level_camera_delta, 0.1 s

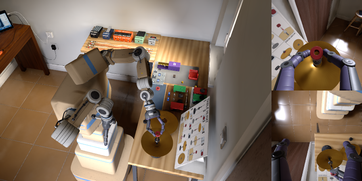R -162 1134 663, 0 100 0, 26 0 97, 126, tips 0 -74 146, 0 74 147. L 106 1231 707, 26 64 -73, -94 0 -33, 26, tips 0 21 146, 0 -21 146. Base. Camera 1467, -1 76 64, 100 2 0

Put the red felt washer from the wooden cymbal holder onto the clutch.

R500500500 L500503500500500500485t500497499i500505499 B500500500
